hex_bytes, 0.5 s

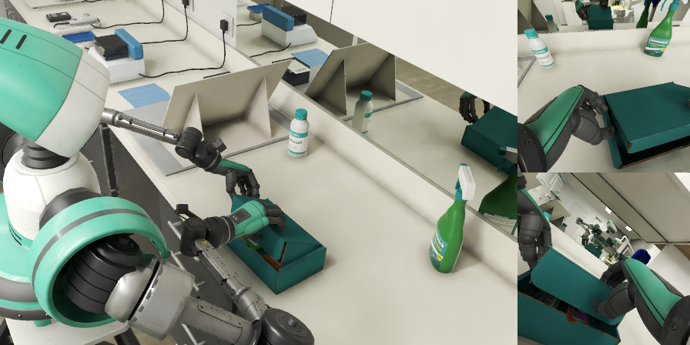R 58 822 943, 52 76 38, 61 -64 46, 36, tips 15 18 124, 21 68 125, 4 69 125, -12 75 121, -27 71 109. L 13 868 1089, 33 82 -47, -75 -7 -66, 31, tips 15 -24 124, 20 -69 125, 4 -70 125, -12 -71 121, -27 -72 109. Base. Camera 956, 3 58 82, 100 -5 0

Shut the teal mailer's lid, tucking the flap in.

84074681BBD48017FA9A67E97D88068048328068008157FF8008008007F38028008378037B4800800800A0880080080080C7E97FB800800800800800800800800800800800800
